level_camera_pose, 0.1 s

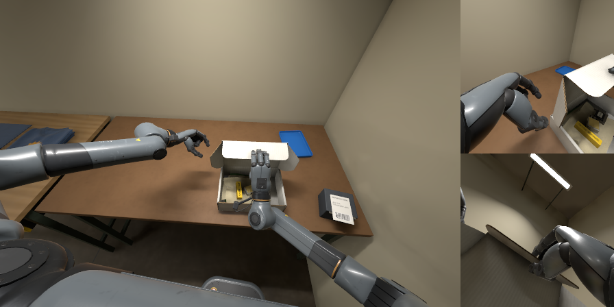R 95 487 413, 3 11 99, 0 -99 11, 12, tips 17 31 124, 25 59 126, 6 59 125, -14 58 122. L -116 516 476, 55 82 -11, -30 7 -95, 26, tips 17 -17 124, 26 -75 125, 6 -44 75, -13 -40 67. Base. Head 9 49. Camera 745, 0 75 66, 100 0 0
R524622353503511599500401511012t500500500i500500500m500500500r500500500 L471629369555582489470507405026t500500500i500500500m500500500r500500500 B500500500 E500500

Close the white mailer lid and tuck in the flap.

R524621353503516599500401516040t500486500i502520498m500515499r498520499 Lr500500499
